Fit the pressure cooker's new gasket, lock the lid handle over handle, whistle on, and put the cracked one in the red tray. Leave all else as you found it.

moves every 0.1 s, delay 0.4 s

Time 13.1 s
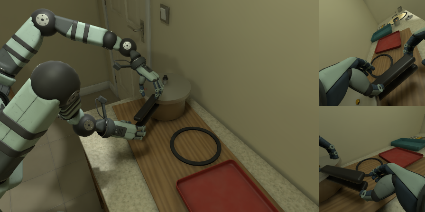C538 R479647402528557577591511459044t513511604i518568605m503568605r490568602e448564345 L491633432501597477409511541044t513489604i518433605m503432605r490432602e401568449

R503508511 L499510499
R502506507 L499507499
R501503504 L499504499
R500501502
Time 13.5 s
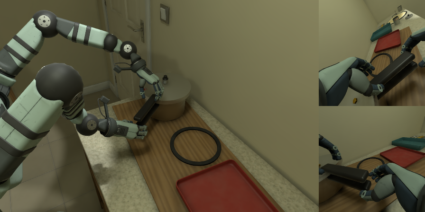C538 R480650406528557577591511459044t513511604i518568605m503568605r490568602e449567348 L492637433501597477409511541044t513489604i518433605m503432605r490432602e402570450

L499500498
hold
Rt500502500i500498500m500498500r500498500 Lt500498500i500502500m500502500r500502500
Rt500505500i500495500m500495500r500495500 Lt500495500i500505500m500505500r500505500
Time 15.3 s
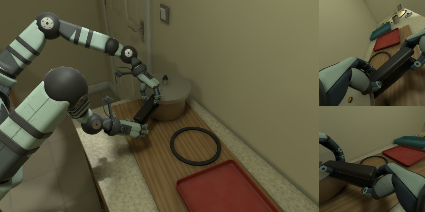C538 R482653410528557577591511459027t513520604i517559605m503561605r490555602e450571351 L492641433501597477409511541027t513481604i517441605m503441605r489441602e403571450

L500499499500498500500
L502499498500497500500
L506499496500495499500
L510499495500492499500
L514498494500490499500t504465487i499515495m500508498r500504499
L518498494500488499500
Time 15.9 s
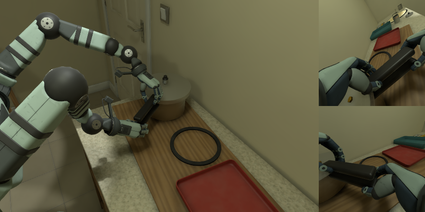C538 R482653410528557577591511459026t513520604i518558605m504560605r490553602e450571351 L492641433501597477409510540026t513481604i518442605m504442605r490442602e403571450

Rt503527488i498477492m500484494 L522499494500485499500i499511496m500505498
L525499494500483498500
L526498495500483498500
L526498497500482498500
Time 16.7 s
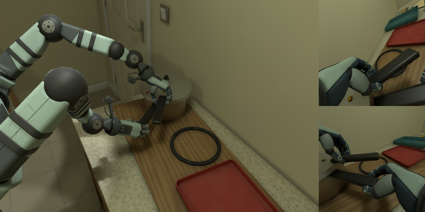C538 R483653410528557577591510459026t513523604i517561605m503562606r490553602e450571351 L505640430508597478401509505026t511485604i518446605m504445605r490444602e409571442

L520498505501483499500i500518494m500509497
L517498505501484499500
L512498504500488499500
L507498502500492499500
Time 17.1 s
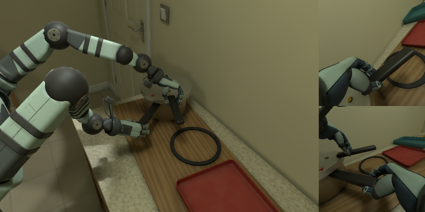C538 R483653410529557577591510459026t513522604i517560605m503561606r490553602e450571351 L516640430514597481403509478026t513482604i517443605m504443605r489442602e415574434

hold
L499498499
hold
Rt503529488i500479493
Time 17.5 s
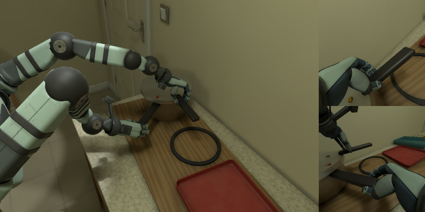C538 R483653410529557577591510459026t513521604i517560605m503561605r490553602e449571352 L524640433518597485409510459026t514482604i519443606m504443605r489442602e421579427

Rt502523493i500484496m500489497 Lt503474492i499514496m500507498r500504499
Rt501508498i500494499m500496499 Lt501491498i499505499m500503499r500501500
Rt500499500i499500500m500501500 Lt500501500i500499500m500499500r500499500
Ri499501500r500501500
R498499499m500501500r500502500 Lm500499500r500499500
Rt500500499i500501500 Lt501500500i500499500m500499500r500499500
Rt500497500i500502500m500503500r500504500 Lt500502500i500497500m500497500r500497500
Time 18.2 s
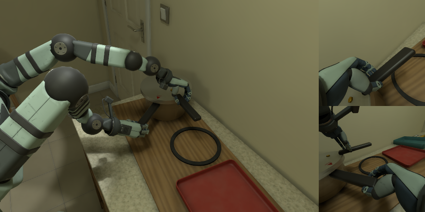C538 R482653410529557577591510459028t513520604i518560605m503561606r490553602e449571351 L524640433518597485410510457027t513483604i518442606m504442606r489442602e422581425

Rt500496500i500503500 Lt500504500i500495500m500495500r500495500
Rt500497500m500503499r500503500 Lt500502500
Rt500498500i500501500m500500499r500503500 Lt499500500i499498500m500499500r500498500
R499498499t500496501i500502500m500501500r500507500 L498499500m500499500r500499500
R499492499t500494500i500505500m500504500r500510500 L498493500t500502500i499497499m500497499r500497500
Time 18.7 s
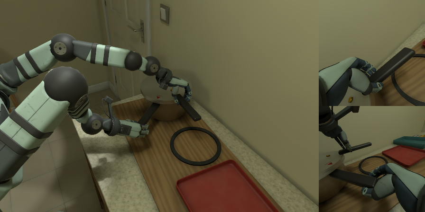C538 R482653410528557577591510459033t513518604i517563605m503565606r490556602e449571351 L524640433518597486410511457033t513485605i518439606m504439606r489439602e422581425

R500484500t500494500r500510500 L495486501t500501500i500499499m500499499r500499500
R504474500500499500500 L487479504501501501500t500504500i500496500m500496500r500496500
R508467501499496499500 L477477508502502502500t500506500i500493500m500494500r500494500
R512470502497492498500 L466482512503503503500t500509500i500490500m500490500r500490500
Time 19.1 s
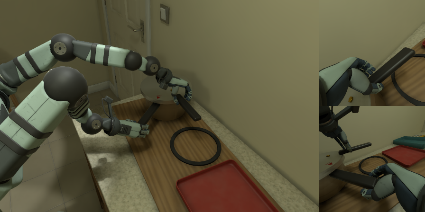C538 R482652410528557577591510459040t513514604i517566605m503566605r490562602e449571351 L524640433518597486410510457037t513486605i518436606m504436606r489436602e422580425

R516477502496488498500 L458491516503504504500t500511500i500489500m500489500r500489500
R519483503496485497500 L454497518503505504500t500510500i500491500m500490500r500490500
R521488504495484497500 L453500518503505504500m500494500
R523491505495483496500 L452500518504505504500e468482521
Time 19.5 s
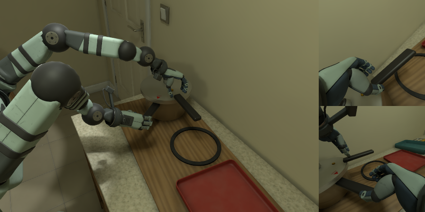C538 R485641411526558577592509463048t513509604i517570605m503570605r490570602e449564344 L517631436516598487409510459047t513491605i518430605m503431605r489430603e417573427

R523492505495483496500 L451500518504505504500
R522493507495483497500 L452500518503505504500
R523493510495483497500 L453500519503504505500
R526494515496483497500 L455500517504504505500
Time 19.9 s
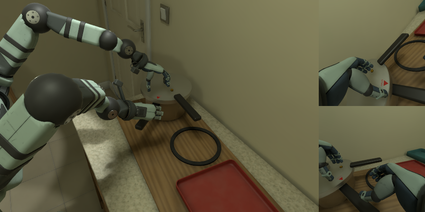C538 R494634413511563577599503484048t513509604i517570605m503570605r490570602e454562329 L497630444510599492406507466069t513502605i518420605m503420605r489419603e403560436

R528496519497482498500 L459500515503504504500
R529497525499482498500 L470500511502503503500
R529499529500482499500 L481500507502502502500
R526501529500484500500 L491500503
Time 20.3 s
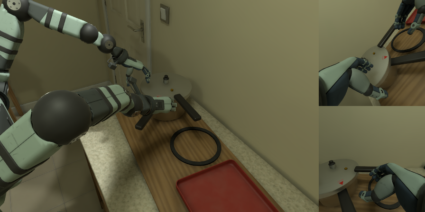C538 R504632417494568573600498510048t513509604i517570605m503570605r490570602e460565321 L476630453504600497404503474070t513502605i518420605m503419605r489419603e387553444

R521503526500487500500
R513504518501492500500
R507503510501496499500 L498499499
R502501503501498499500
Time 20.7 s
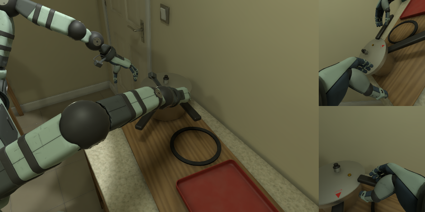C538 R517631428476570568593497536048t513509604i517570605m503570605r490570602e465576328 L464631457501600500402500478070t513502605i518420605m503419605r489419603e376551446

hold
hold
hold
hold
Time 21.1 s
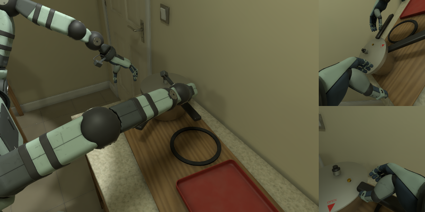C538 R523633435468570564588496547048t513509604i517570605m503570605r490570602e467589339 L464631458500600500402500478070t513502605i518420605m503419605r489419603e376550446

Lt500501500i499498500m500505499r500501500
Lt500503500i498496500m500523493r500516498
Lt500506499i496493499m501539475r501537485
Lt500507499i496494499m502536462r502544465
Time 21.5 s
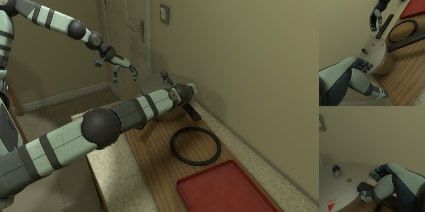C538 R523633435468569565588496547048t513509604i517570605m503570605r490570602e467589339 L464631458500600500403500478070t513502605i518420605m503419605r489419603e376550446

Li497496499r502529459
Lr502512471
Lm500502494
Lm500501496r500501495
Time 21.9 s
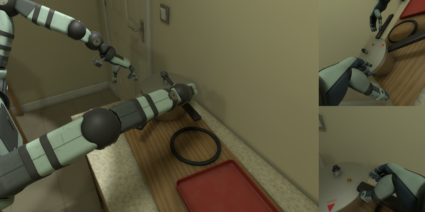C538 R523633435468569565588496547048t513509604i517570605m503570605r490570602e467589339 L464631458500600500403500478061t512506604i515413605m504451590r490446595e376550446

Lm500500497r500500496
R499502498
R500506498
R500513498
